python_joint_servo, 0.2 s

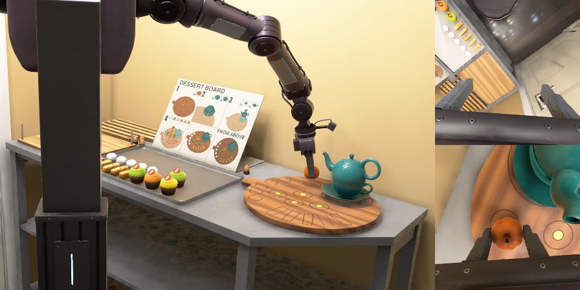R joints 33 73 -77 42 -47 5 -7, 271 -740 71, -8 -22 -97, -95 31 0, 49. L joints 150 19 -138 83 -81 57 134, 512 188 592, 0 0 -100, 0 100 0, 110. Torso joints 909. Base. Camera -1384 -116 665, 94 -17 -29, -16 -99 5
right.servo_j([0.570, 1.266, -1.337, 0.734, -0.819, 0.087, -0.120])
right.gripper.move(0.049)
left.servo_j([2.613, 0.326, -2.404, 1.451, -1.407, 0.987, 2.346])
left.gripper.move(0.110)
torso.move(0.909)
base.move(0.000, 0.000, 0.000)

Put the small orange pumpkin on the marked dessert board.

right.servo_j([0.609, 1.154, -1.403, 0.541, -0.795, 0.149, -0.166])
right.gripper.move(0.043)
left.servo_j([2.614, 0.330, -2.404, 1.454, -1.406, 0.984, 2.347])
